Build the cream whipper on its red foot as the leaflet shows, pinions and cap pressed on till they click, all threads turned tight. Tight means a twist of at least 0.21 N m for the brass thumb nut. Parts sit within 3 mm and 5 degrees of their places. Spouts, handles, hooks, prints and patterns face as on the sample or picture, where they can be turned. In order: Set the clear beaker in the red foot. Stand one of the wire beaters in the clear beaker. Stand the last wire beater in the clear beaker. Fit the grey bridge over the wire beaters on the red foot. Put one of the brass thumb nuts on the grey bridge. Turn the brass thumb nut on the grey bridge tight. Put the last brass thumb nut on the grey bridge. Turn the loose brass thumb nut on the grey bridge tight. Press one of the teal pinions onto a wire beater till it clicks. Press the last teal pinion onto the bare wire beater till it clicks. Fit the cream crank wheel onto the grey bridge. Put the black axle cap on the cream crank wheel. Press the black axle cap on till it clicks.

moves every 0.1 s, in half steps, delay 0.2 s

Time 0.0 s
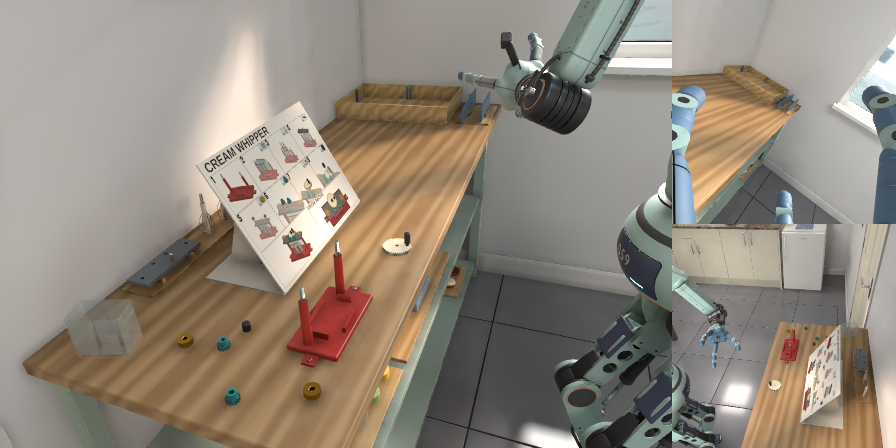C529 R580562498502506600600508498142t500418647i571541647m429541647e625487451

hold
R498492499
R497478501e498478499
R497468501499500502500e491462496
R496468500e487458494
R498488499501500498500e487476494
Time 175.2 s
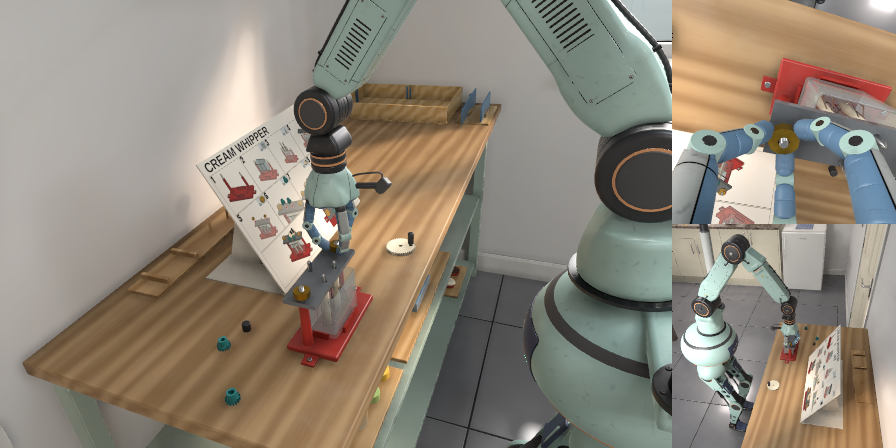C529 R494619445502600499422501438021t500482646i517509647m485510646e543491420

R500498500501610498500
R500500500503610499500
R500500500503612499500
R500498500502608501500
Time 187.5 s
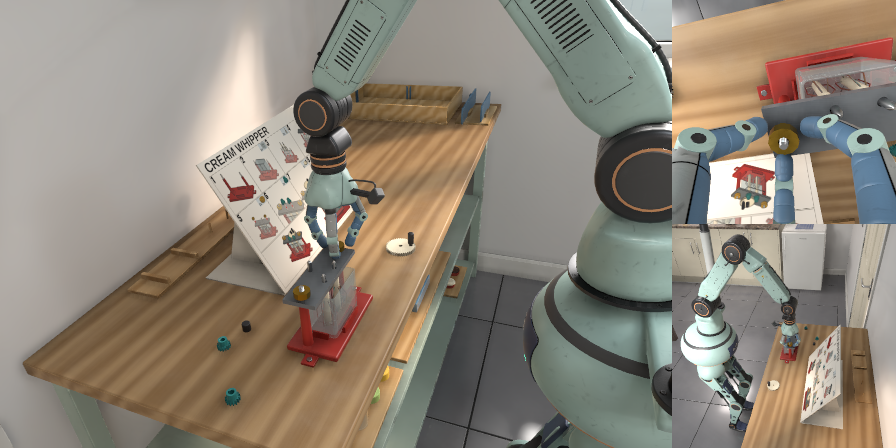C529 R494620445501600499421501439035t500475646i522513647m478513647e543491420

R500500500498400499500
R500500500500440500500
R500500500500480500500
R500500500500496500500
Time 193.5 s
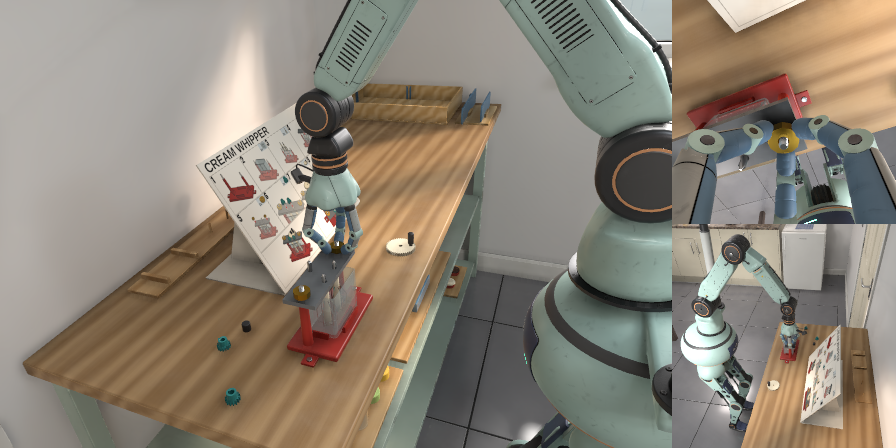C529 R494620445502600499597499524021t500481646i517507646m486510646e543491420

R497498501500512500500i473490484
R499498502500514500500t500522488i471488482m521489486
R499498502502524501500
R500500500500496500500t500521488m522490486
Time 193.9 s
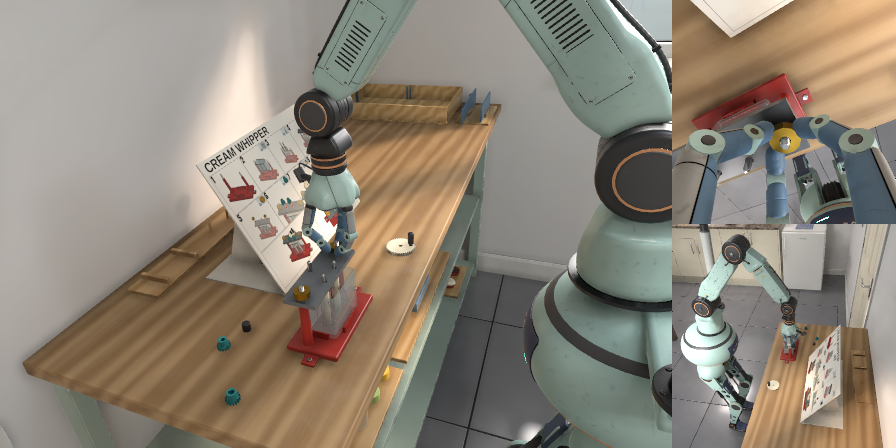C529 R494620445502600499599498516020t500482646i518507646m483500644e543491420

hold
Ri471487482m522491487
hold
Ri472486482m523493487
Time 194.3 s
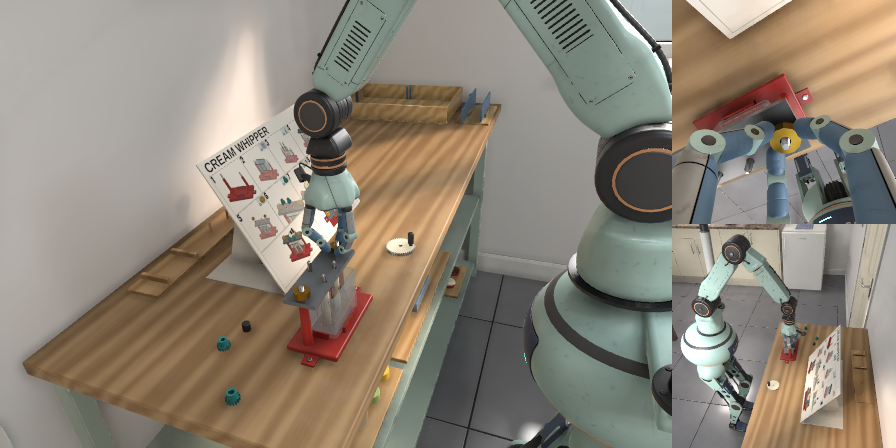C529 R494620445502600499599498516020t500483645i518508646m484501645e543491420

Rt500513494i482491491m515495493
R502498501t500502499i497498499m503499499
R502494501t500498500i501501500m498500500
R502486501t500497500i502502500m497501500
R500478500t500498499i502502499m497502499
R500474500i502501500
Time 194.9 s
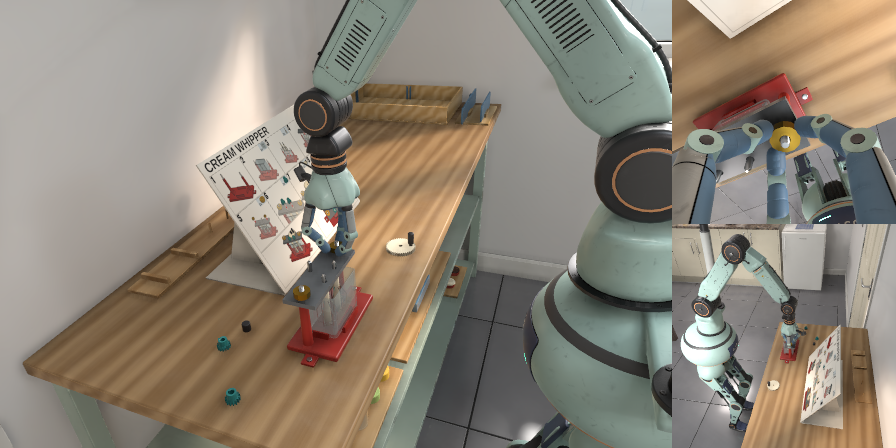C529 R494619445502600499599498516025t500479646i520509647m481502645e544491420

R500478500t500499500i501502500m498505501
Rt500498501m499506502
Rt500498501i500502500m499507502
Rt500498501
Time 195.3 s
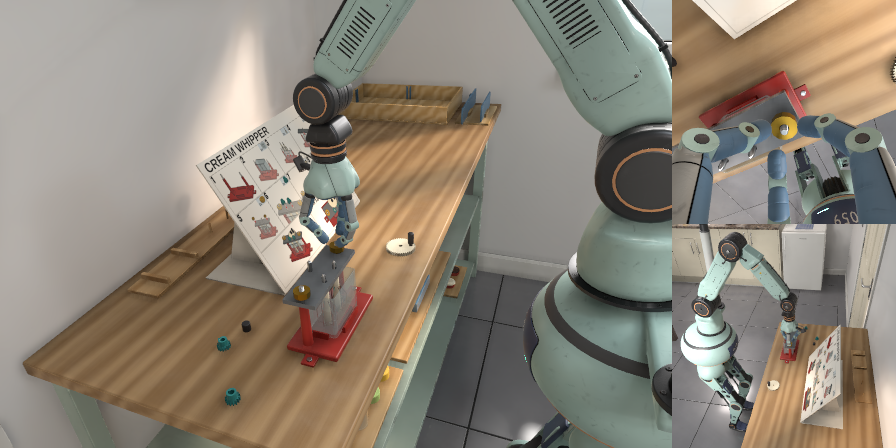C529 R494614445502600499599498516029t500478646i521511646m479506646e546489419

Rm500503500
R500500500500498500500t500497500i502502500m498503500
R500502500500492500500
R502504501500486500500t500498500i501501500
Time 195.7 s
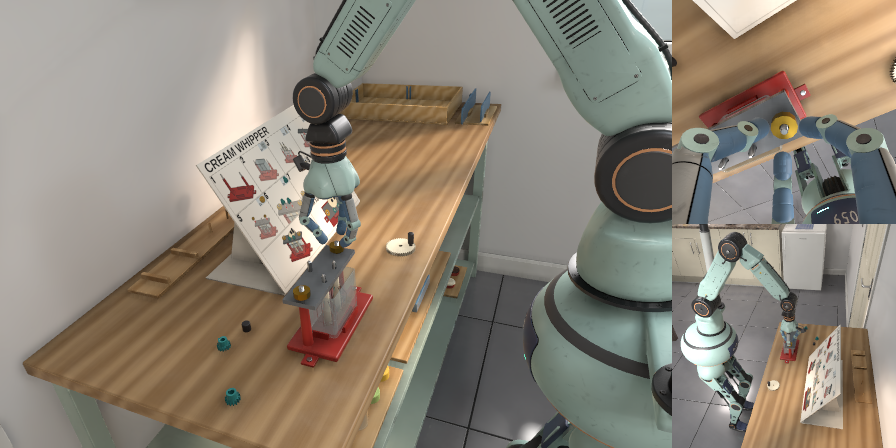C529 R494615445502600499599498517033t500476647i522512646m479511646e546489419

R502506501500478500500
R499506502500472500500
R499508502499468502500
R500508500499466502500
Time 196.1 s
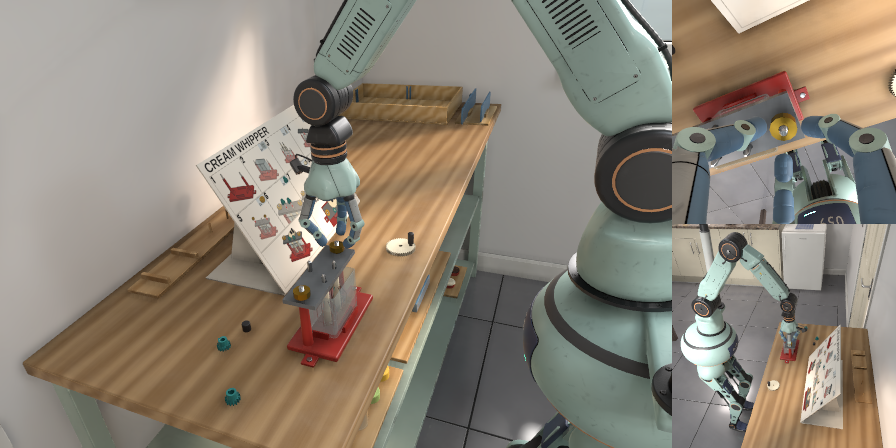C529 R494616445502600499595498532037t500474646i523513647m477513646e545489419

R500510500500466500500
R500510500500466500500
R499508502500466500500
R499508502500468500500
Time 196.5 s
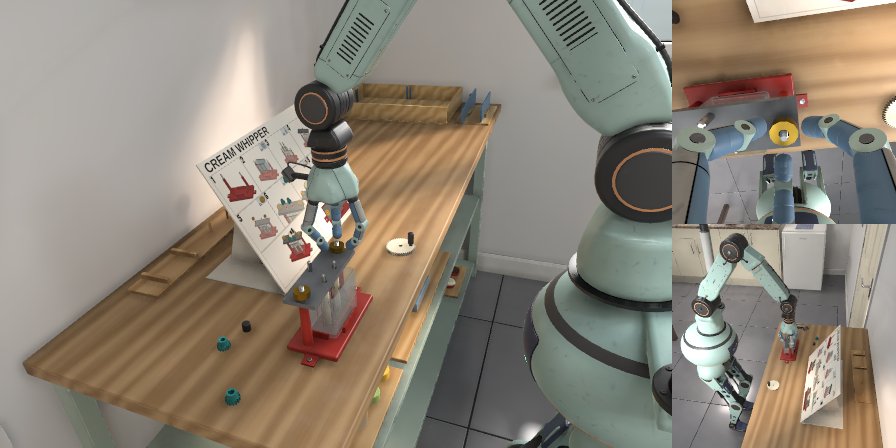C529 R494618445502600499584499555037t500474646i523513647m477513646e544490420

R500508500500470500500
R500506500500474500500
R500504500500480500500
R500502500499488502500
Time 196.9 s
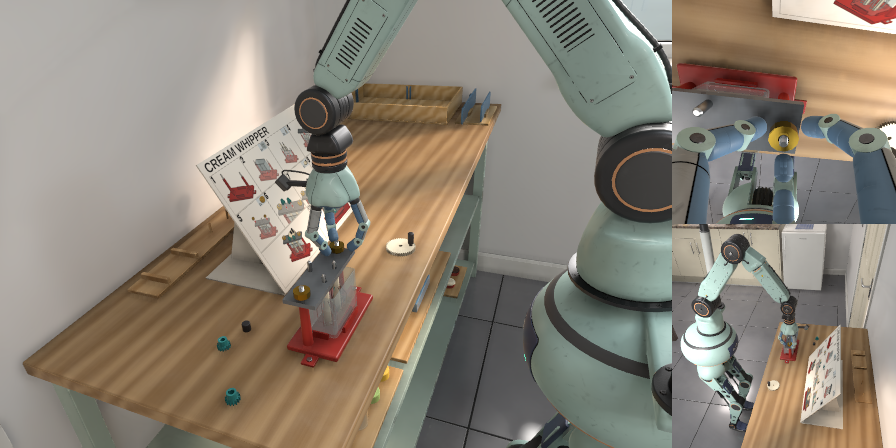C529 R494619445502600499569499572037t500474646i523513647m477513646e543491420

R500502500
hold
hold
Rt500503500i497498500m503499500
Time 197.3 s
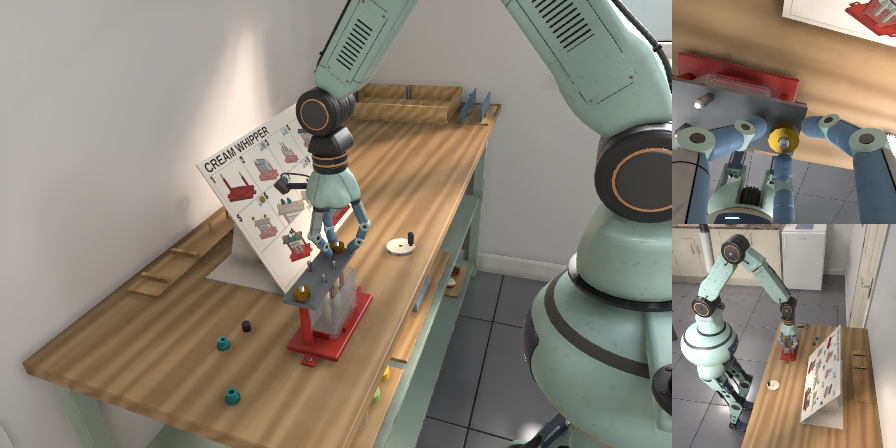C529 R494620445501600499565500576037t500474646i523513647m477513646e543491420

Rt500505500i496498500m504498500
Ri496498500m504498500
Rt500505500i496498500m504498500
Rt500505500i496498500m504498500
Rt500499500i496498500m504498500
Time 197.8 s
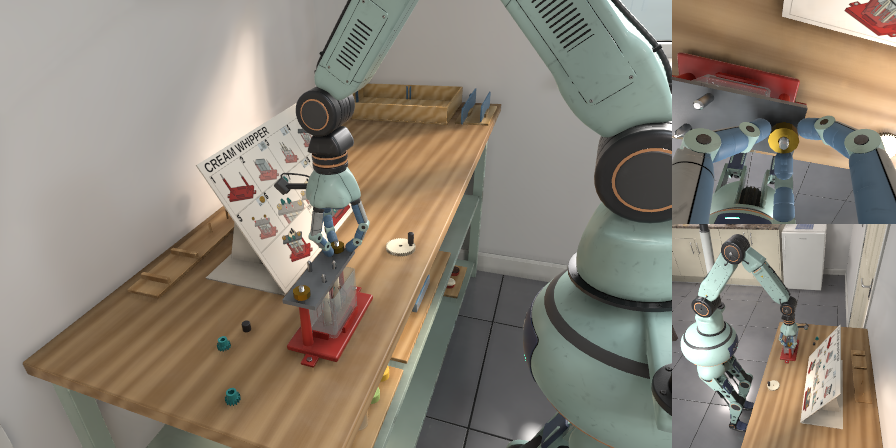C529 R494620445501600499565500576027t500479647i519511647m481511647e543491420

Rt500499500i499500500m504498500
Rt500508497i492495496m507496496
Rt500517493i482489490m518490490
Rt500520491i477487486m522488486
Rt500517492i480489488m519489488
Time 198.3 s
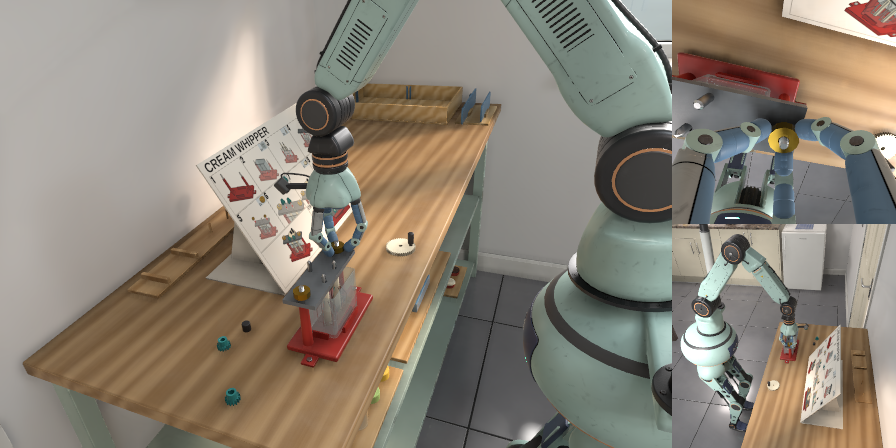C529 R494620445501600499565500576023t500480647i517510647m484509646e543491420

Rt500517492i479488487m520489488
Rt500519490i476487485m522488486
R499500502501512498500t500521489i474486483m524486484
R499498502501528498500t500522488i473485481m526486482
R499498502500536500500
R499500502500538500500i472486481m525484482
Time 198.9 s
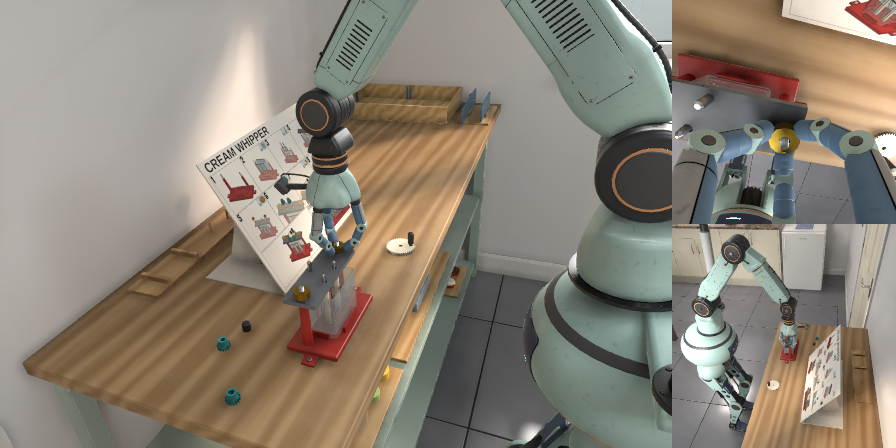C529 R494620445502600499570499572021t500481646i517509646m485509646e543491420

R499498502500538500500i471488482m524483482
R500498500500538500500
R502498501500536500500i471492483m523480482
R502498501500536500500
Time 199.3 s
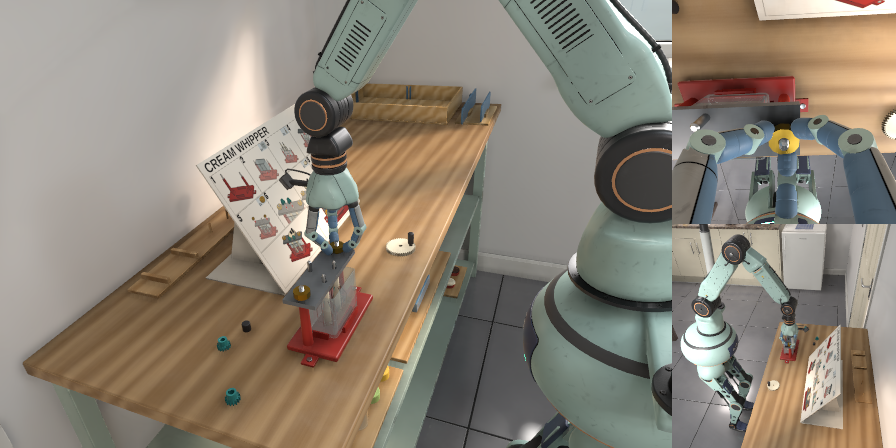C529 R494620445501600499587499550020t500482646i517505646m487512646e543491421

R502498501501538498500i469495483m521477482
R503498499503536499500i469497483m520476482
R503498499502530501500i468499483m519474482
R503498499500520500500
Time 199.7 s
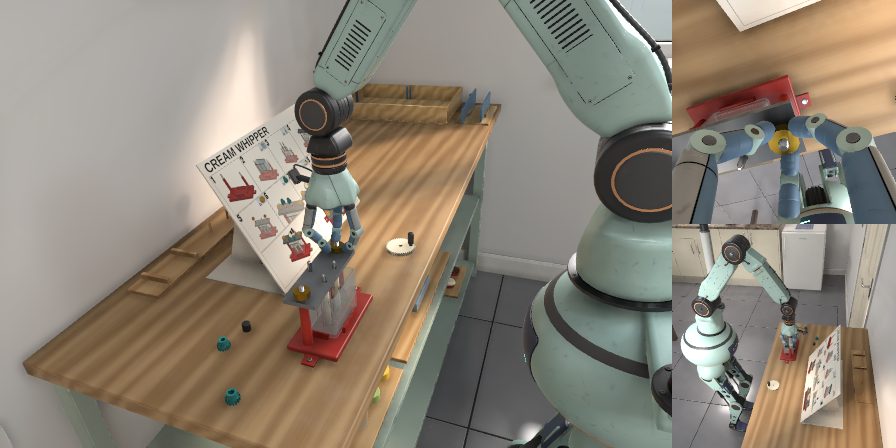C529 R493620445502600499597499525020t500482646i517502645m489514646e543491421

R503498499500514500500i467502483m517472483
R503498499500514500500
R503498499500514500500t501521489i467503483m516470482
R500500500500496500500t501521489i466504483
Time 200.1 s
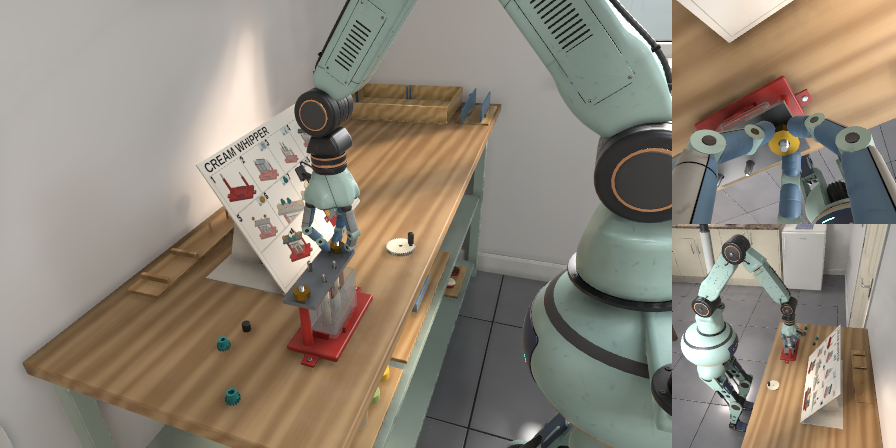C529 R493620445501600499599499512020t500482646i517502645m489515646e543491421

Rt501521489i466505483m516469482
Rt501521489i466505483m516468481
hold
Rt501521489i467504483m516467481
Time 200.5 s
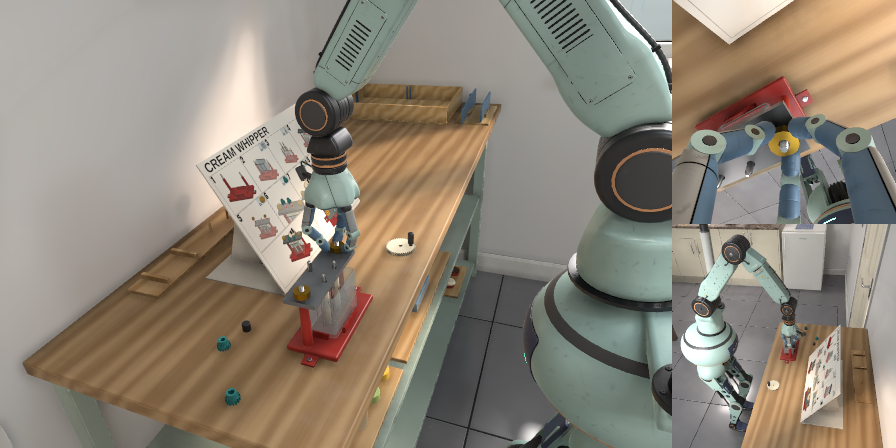C529 R493620446501600499599499513020t500483646i517504645m488515646e543491421

Rt501513494i479501491m511479490
R499498497t500503499i499496499m502497499
R497494501t500500499i516489504m498503500
R497486501t500498499i517490503m496504500
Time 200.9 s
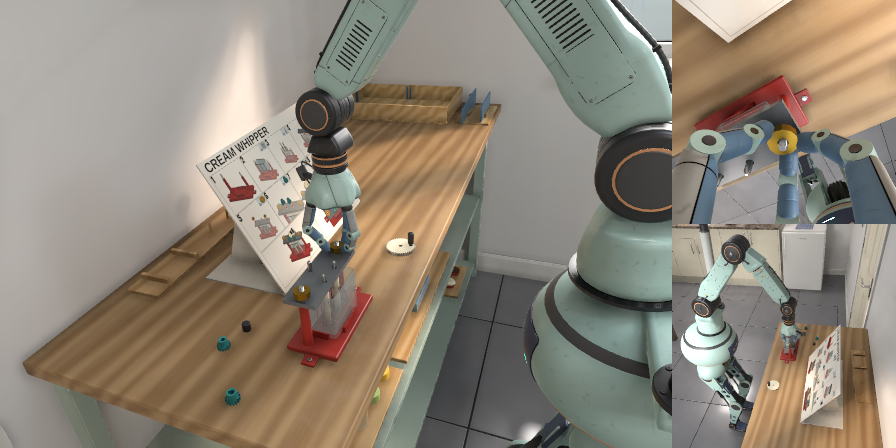C529 R494620445501600499599499513020t500481647i502517642m488512646e543491420

R497478501t500498499i513492501m496503500
R498474499
R500480500i503501500m497499500
R500490500t500499501i501503501m496498501
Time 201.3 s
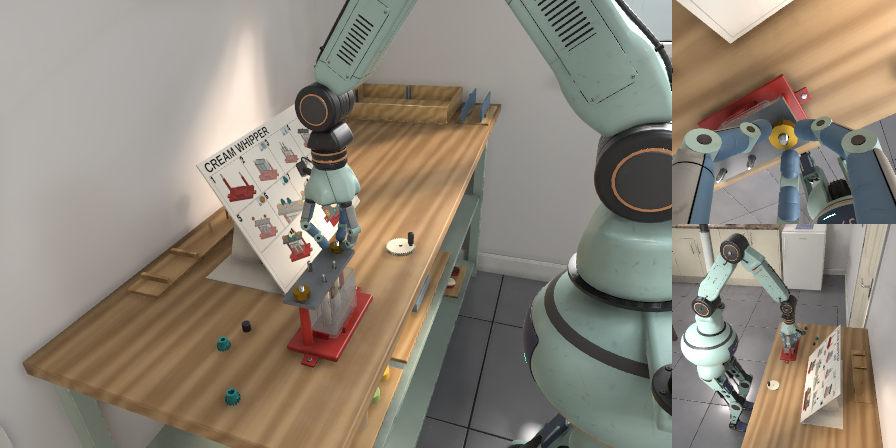C529 R494616445501600499599499512028t500478646i519508645m484516646e545489419

Rm496497501
Rt500499500i500503501
Rt500499500
R495496497t500490500i508505500m492503500
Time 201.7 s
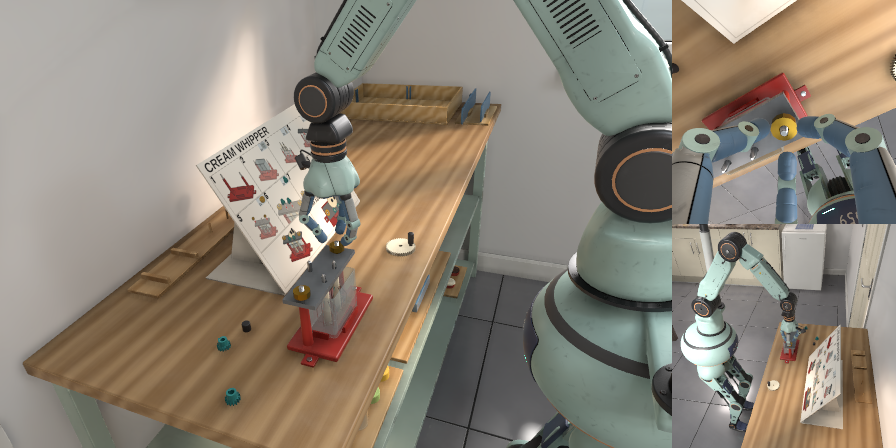C529 R494614445501600499599499512031t500477647i521511646m480513647e546489419

R482488487i508505500m491504500
R464482474500494500500i507504500
R441482460500484500500
R424490452500478500500
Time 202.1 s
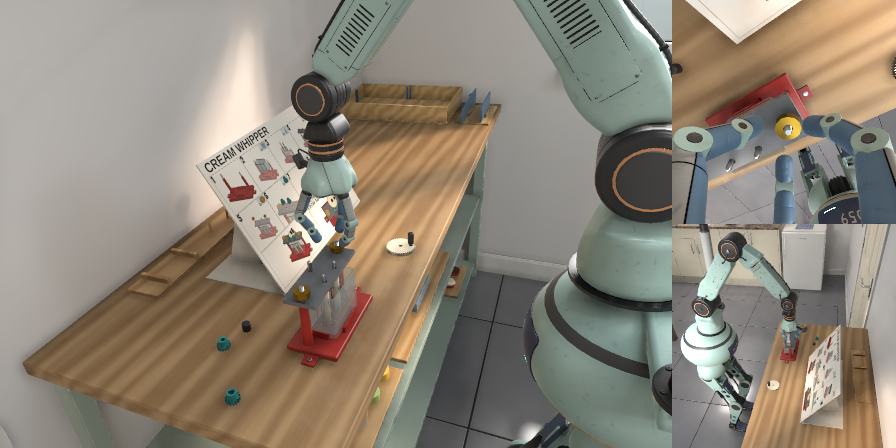C529 R491613443501600499599499513047t500468647i527515646m473516647e545489417

R412510448500472500500
R409530449500468500500
R412544453500468500500
R415552454499470502500
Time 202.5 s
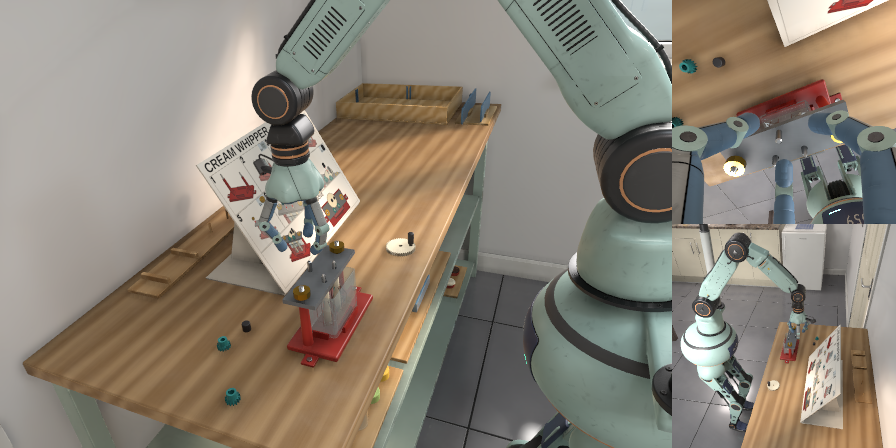C529 R474613433502600500595499531051t500467647i529516647m471517647e535496414

R417558455499468502500
R419560456499470502500
R424558459499474502500
R437552465499478502500
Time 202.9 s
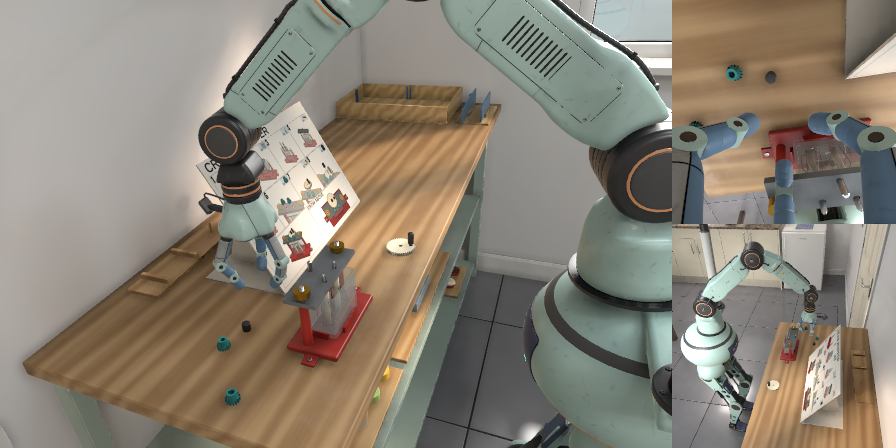C529 R456624423502600500585498552051t500467647i529516647m471517647e520510411

R455542474
R474528485499496502500
hold
hold
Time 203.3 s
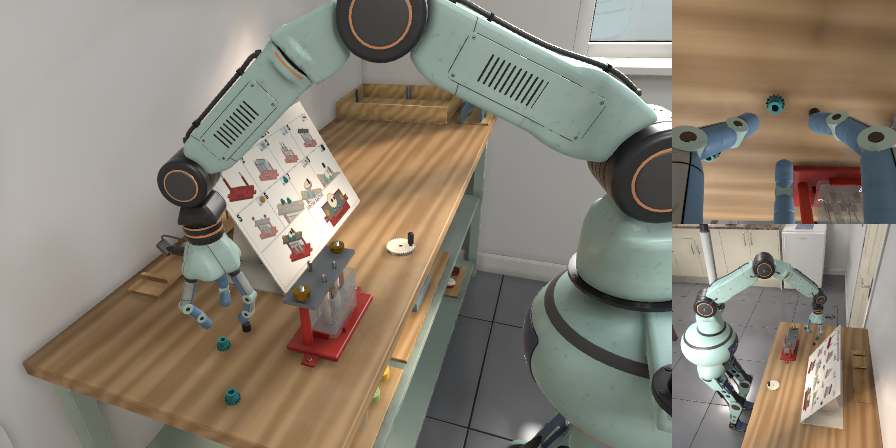C529 R444634416502600500578498562051t500467647i529516647m471517647e512521408

hold
hold
R497514501t500505500i496498500m504497500
R497526501
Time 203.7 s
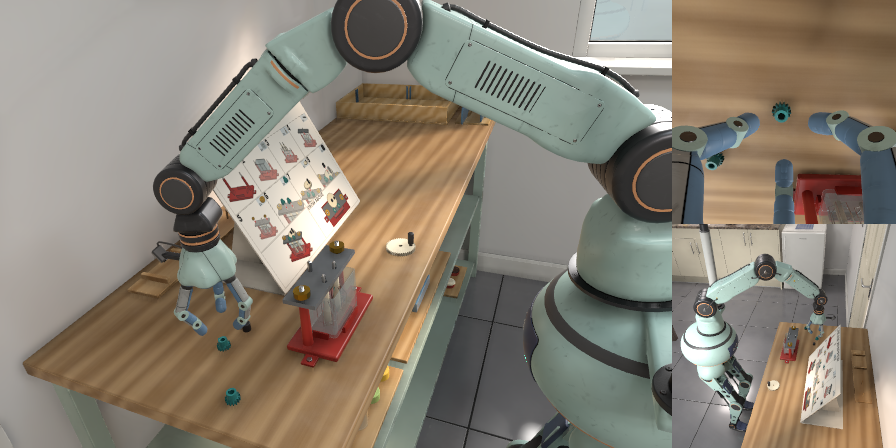C529 R443635416502600499578499563051t500467647i529516647m471517647e512521408

R498538499t500505500i496498500m504497500
R498542499t500505500i496498500m505498500
R498538499t500505500i496498500m505498500
R497528501t500505500i496498500m505498500
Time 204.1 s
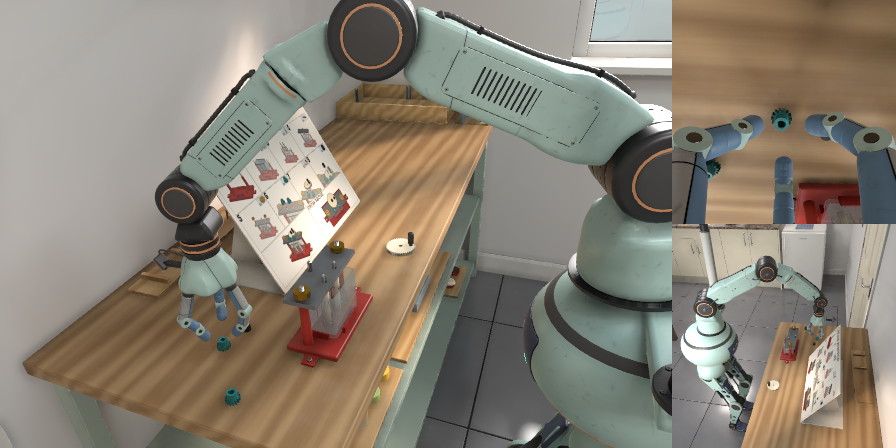C529 R443641416502600499578499563041t500472647i525514647m475514647e509526408

R498516499t500505500i496498500m505497500
Rt500505500i496497500m504497500
R500500500t500505500i496497500m505497500
Rt500505500i496497500m505497500
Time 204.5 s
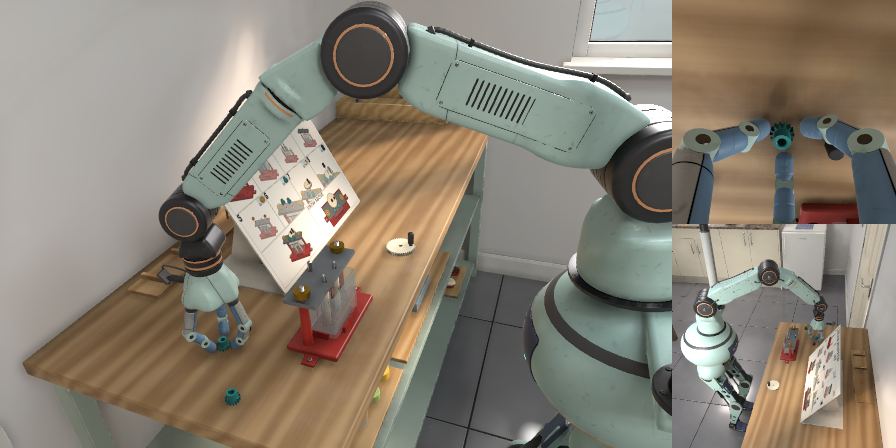C529 R442646416502600499578499563029t500479647i521512647m481511647e508529408

Rt500505500i496498500m505497500
Rt500505500i495498500m505497500
Rt500505500i495498500m505497500
Rt500501500i495497500m501499500
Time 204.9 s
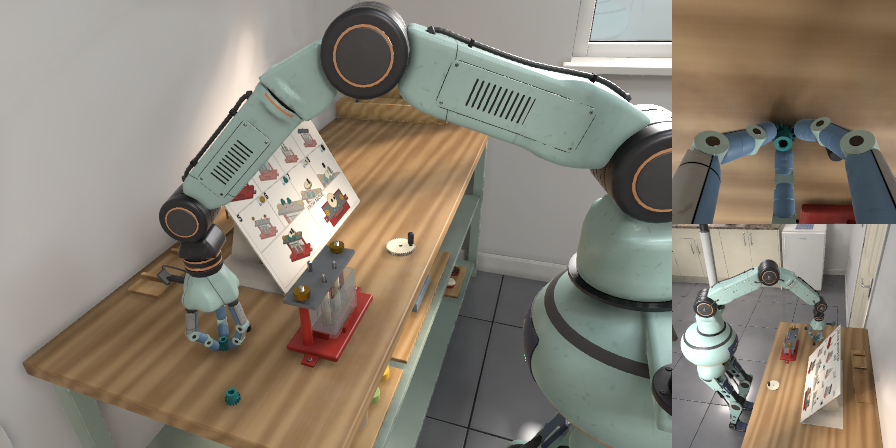C529 R442646416502600499578499563017t500485647i516509647m486508647e508529408

Rt500502499i499499499m502498499
Rt500507497i493496496m509495495
R500498500
R500482500m509495495
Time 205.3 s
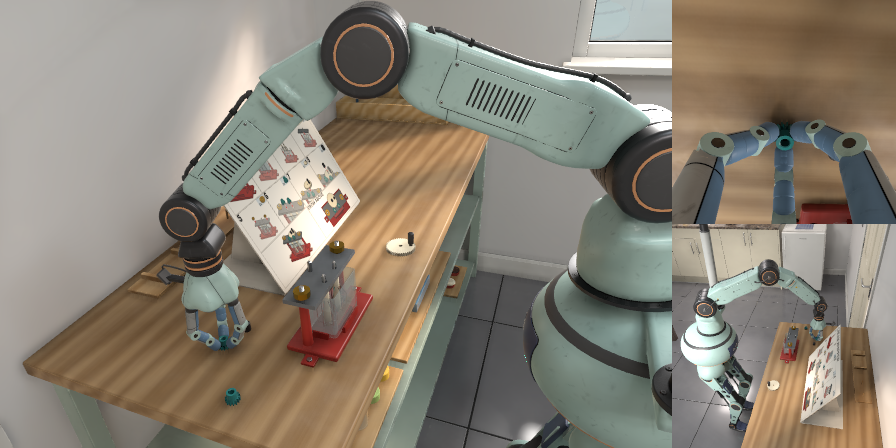C529 R442646416502600499578499563013t500487647i513507647m488507647e508529408

R504462502t500507497i492495496m509494495
R521442503t500508496i491495495m510493494
R541428507t500509496i489494495m511492494
R558424508500498500500t500510495i488494494m512492493
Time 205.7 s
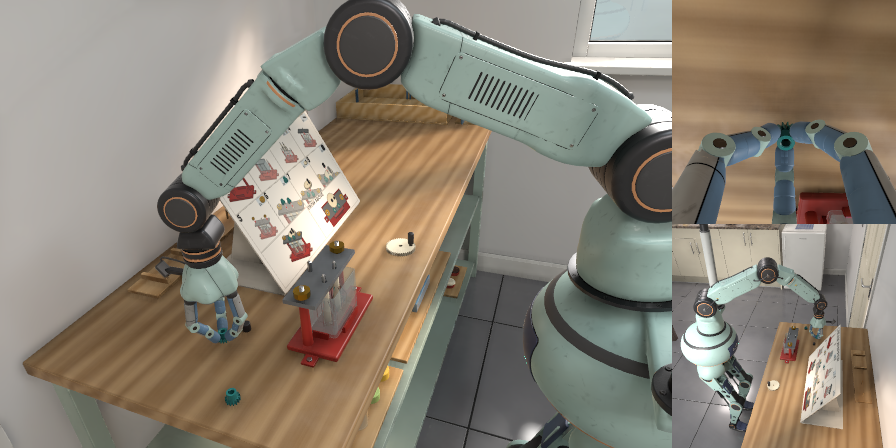C529 R444639416501600499578499563011t500488647i513507646m489507647e511523408

R571426510i488493493m514491492
R579430512501498498500t500511494i487493492m515491491
R583434512499498497500t500512494i486492492m516490491
R586444511499498497500t500513493i485492491m517490489
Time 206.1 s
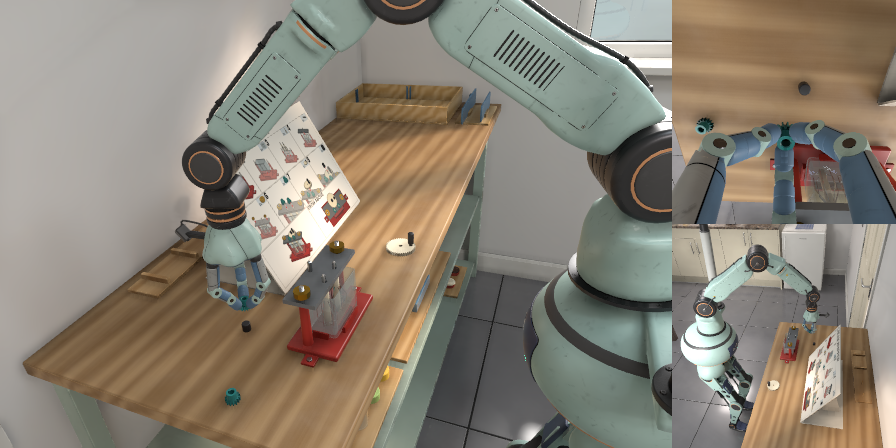C529 R459623418501600500577500564010t500488647i512507646m489507647e524504409

R592450512501498498500i485492491m518489488
R590466513501496498500t500514492i484492490m520489487
R585480513t500515492i483492490m520488487
R566494510t500513493i484493491m519489488
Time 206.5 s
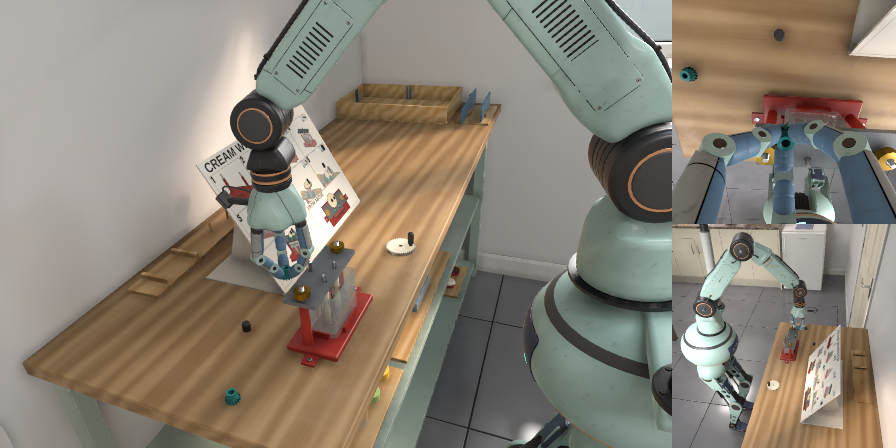C529 R478612421501600500576500565009t500489646i512506646m488507647e539491409

R544502506t500511494i487495493m516490490
R521504502
R506502501
Ri487494493
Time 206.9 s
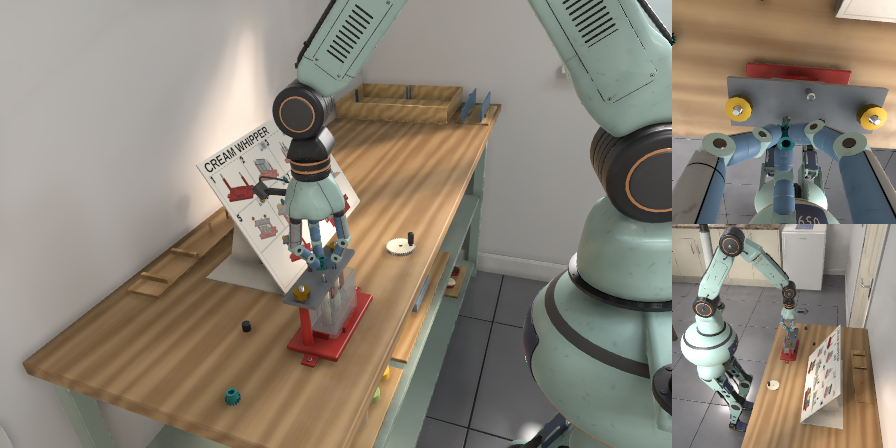C529 R488612422501600500576499565010t500489646i512507646m488506647e546486409

hold
hold
R498504499504500495500
R496510498509500491500t500510495i488492493m517493490
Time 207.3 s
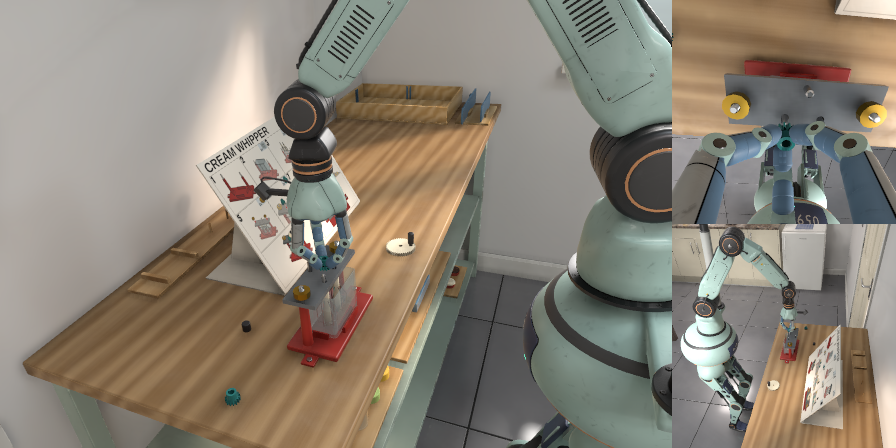C529 R488612422502600500576499565010t500489646i511508646m488505647e546487409

R495512497512500490500
R496512498511500492500
R497510501
R500512500503500499500
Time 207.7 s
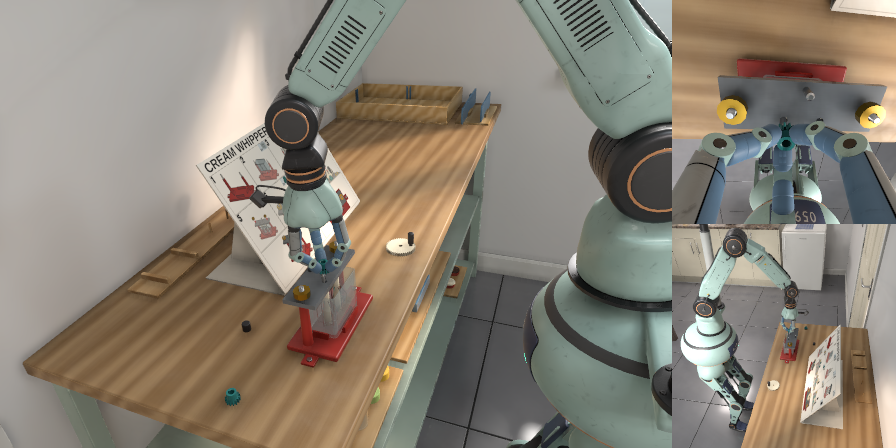C529 R488614422508599507575489565010t500489646i511508646m488506647e541489407

R500512500
R500512500
R500510500m518493490
R500512500
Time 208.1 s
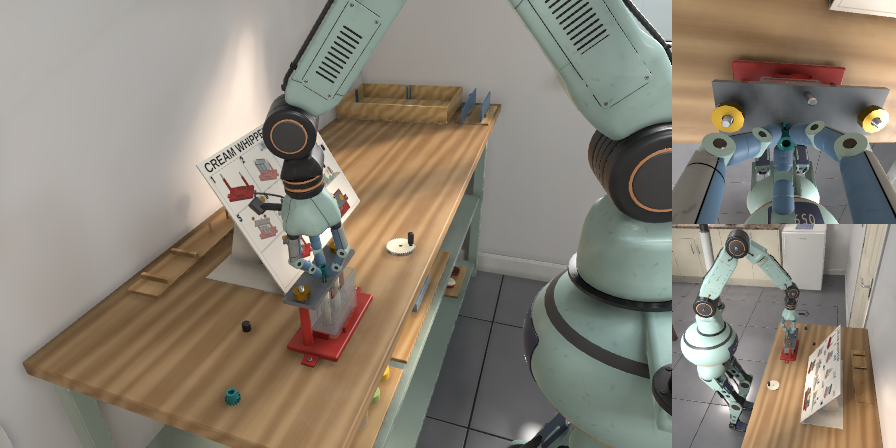C529 R488617422509599508575488565010t500489646i511507646m488506647e540490407

R500512500
R500510500
R500508500
Rt499511494i486492492m518492489
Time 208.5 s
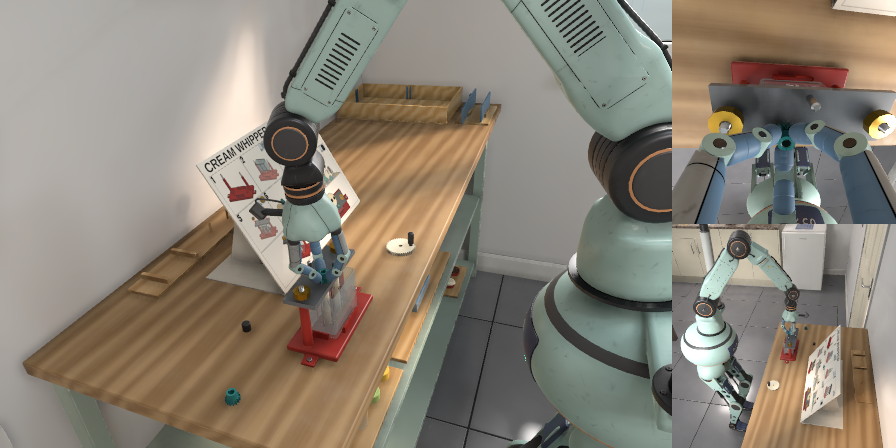C529 R488619422509599508575488565010t500489646i512507646m489507647e538491408

Rt499512494i484491491m520490488
Rt499514493i482490489m522489486
Rt499516491i478488486m525487483
R500506500t499520488i474486481m529484478
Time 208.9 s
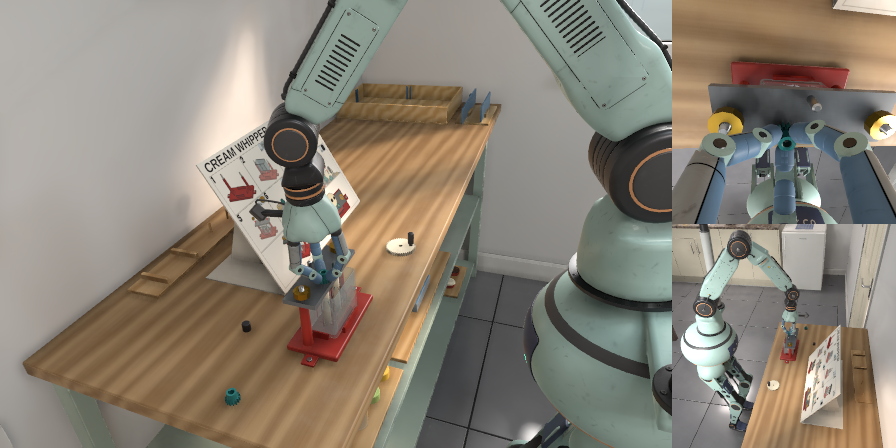C529 R488619422508599508575488565009t500489646i512507646m489507647e538491408

R500510500t499520488i474486481m528483477
R500516500t499519488i472488481
R500520500t499519489m527482478
R499524502t500520487i473486480m526482478
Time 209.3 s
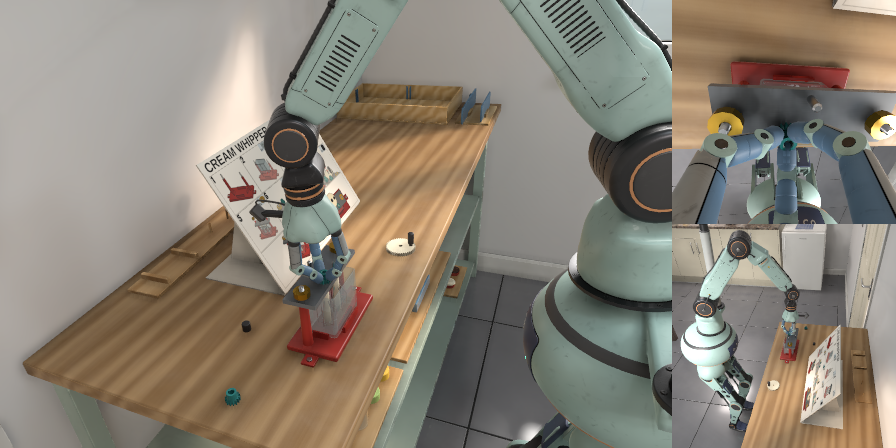C529 R488619422509599508575488565007t500491645i512505645m491508646e538491408

R499530502
R499534502
R500538500
R500540500
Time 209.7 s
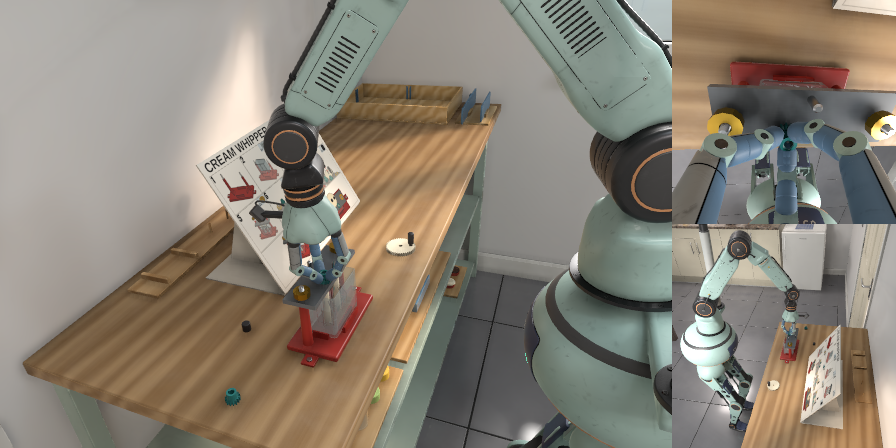C529 R488619422509599509575488565007t500491645i512505645m491509645e537492408

R501538503
R501530503
R501522503
R501514503
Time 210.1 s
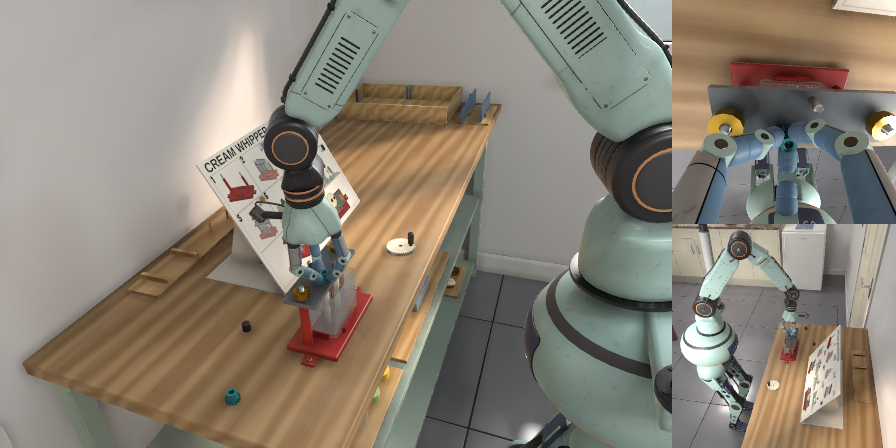C529 R488620422509599509575487565007t500492644i512506645m491509645e537492407

R501506503
R501504503
hold
R500506500
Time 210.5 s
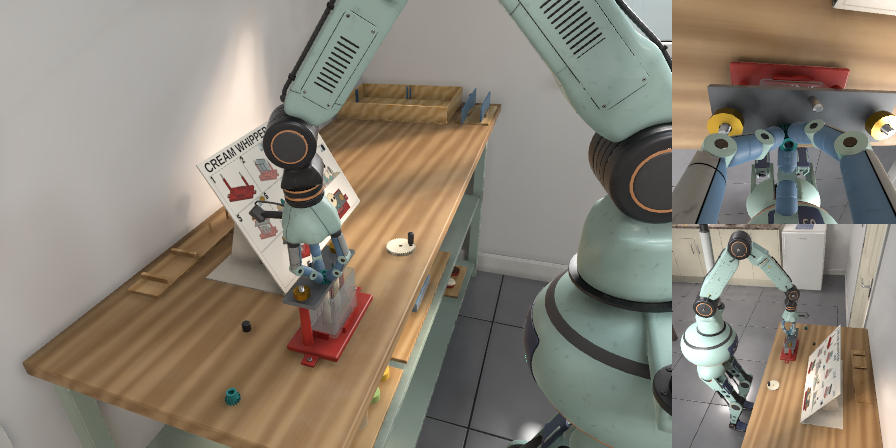C529 R488619422509599509575488565007t500492644i512506645m491509646e538492408

hold
R500504500t500518489i474486482m525482480
R500500500t500516490i476488484m524483482
R500494500t500515491i477488485m522484484
R499492502t500513493i480491488m520485486
Rt500509496i485494492m515488490
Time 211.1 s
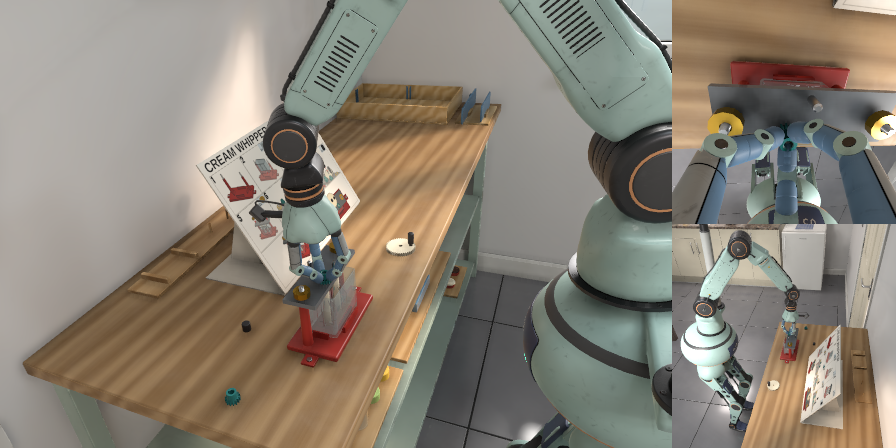C529 R488619422509599508575488565007t500492644i512505645m491509646e538491408

Rt500511494i483495491m517487489
Rt500513492i481494489m519486487
Rt500512493i484494491m517488489
R500496500t500504498i494498497m507495496
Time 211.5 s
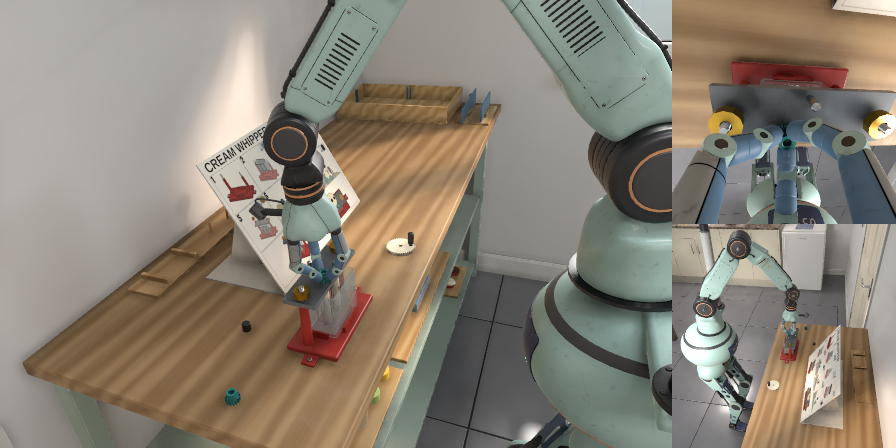C529 R488619422509599508575488565009t500490646i513504646m489509647e539491408

R500494500t500499500i501500500m499500500
R500490500t500497500i502502500m498501500
R500488500t500495500i504503500m497502500
R501486498t500493500i504504500m496501499
R501486498i501503500m497500499
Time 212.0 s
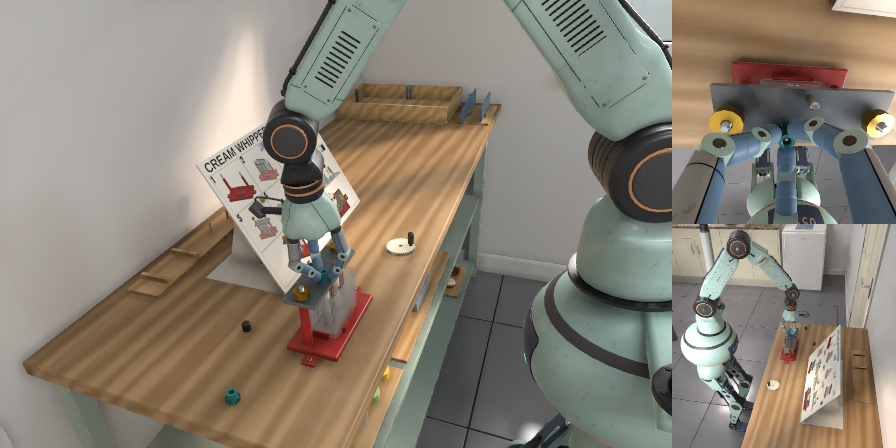C529 R487617422508599508575488565014t500488646i515505646m487510647e540490407

R500490500i500502501
Rm499499500
Ri499501500
Ri499501500
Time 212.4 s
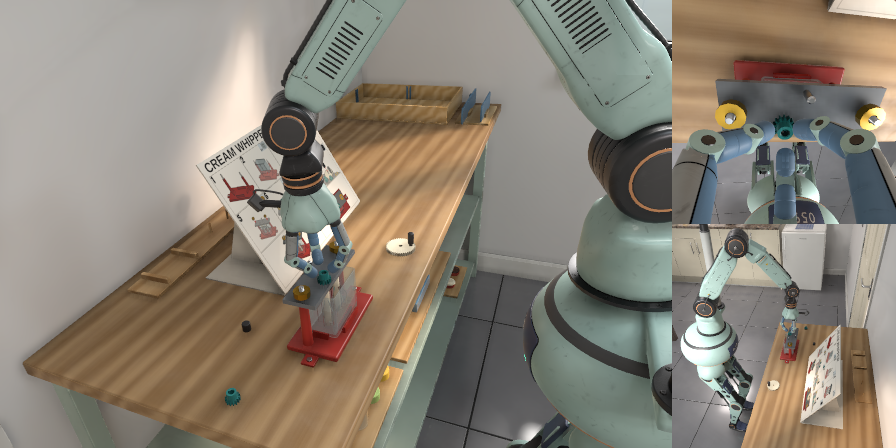C529 R487615422508599508575488565022t500481646i517509647m484510646e541489407

R500498500t500494501i504503500m495502500
R497486496t500485501i513508500m487507500
R490476488i512507500
R475480474497500501500
R459492460
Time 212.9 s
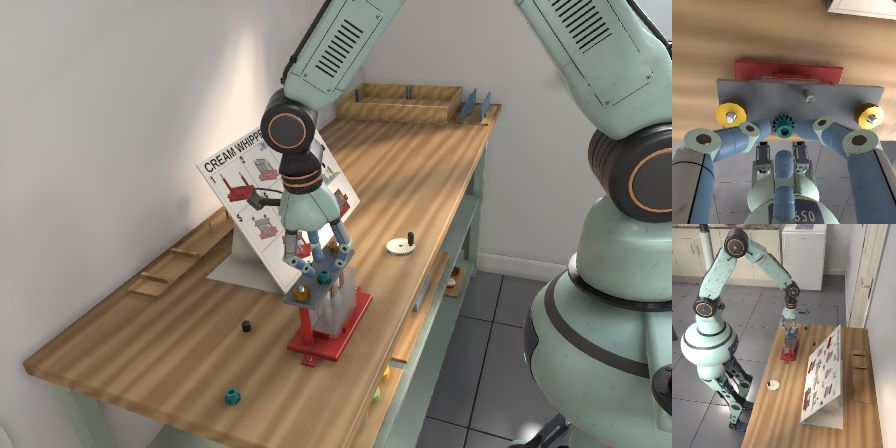C529 R487613422509599508575488565039t500471647i523513647m476514647e542488406

R445512444496498503500
R436530435496498505500
R431542431495500506500
R433546432493500505500
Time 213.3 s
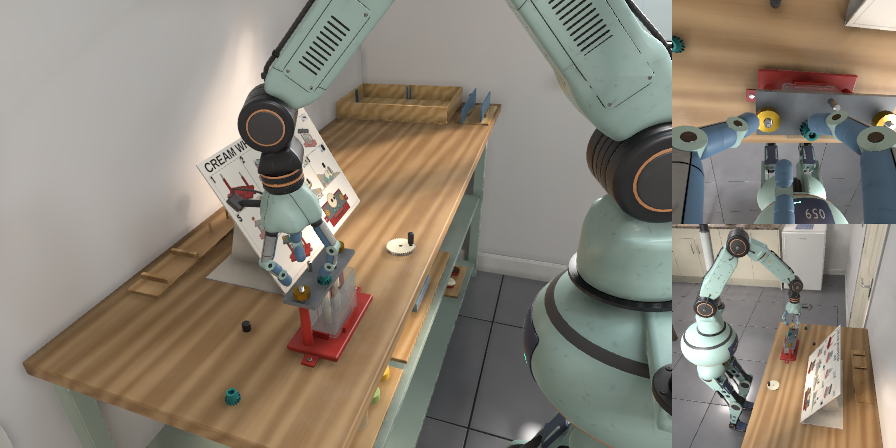C529 R477613412507600506575491566051t500466647i529517647m471517647e535493403

R436552435493498505500
R439556439496498505500
R443558443496498505500
R449556449496498505500
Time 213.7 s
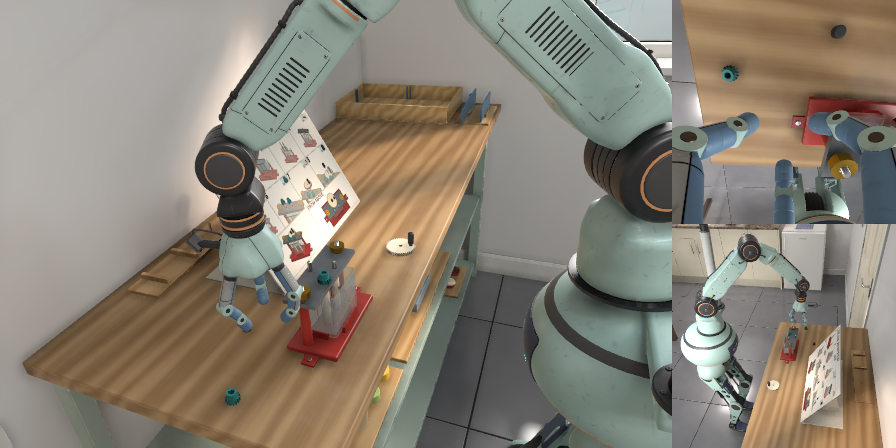C529 R463623398504600502574495567051t500466647i529517647m471517647e523504397

R465544463496500505500
R477532475
R486516487
hold
